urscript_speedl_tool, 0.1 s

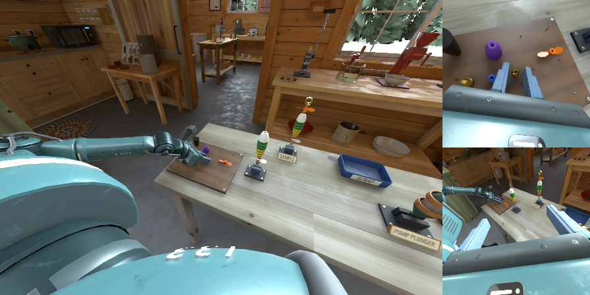R 393 109 0, -44 28 85, 88 -3 47, 110. L -70 457 451, 56 72 41, 59 0 -81, 28. Base. Head 28 41. Camera 473, 0 66 75, 100 0 0

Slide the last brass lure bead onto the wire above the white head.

speedl(in_tool([0.000, 0.000, 0.000, 0.00, 0.00, 0.00]), a=5) # right
rq_move(0) # right
speedl(in_tool([0.000, 0.000, 0.000, 0.00, 0.00, 0.00]), a=5) # left
rq_move(255) # left
set_base([0.000, 0.000, 0.00])
set_head([0.00, 0.00])
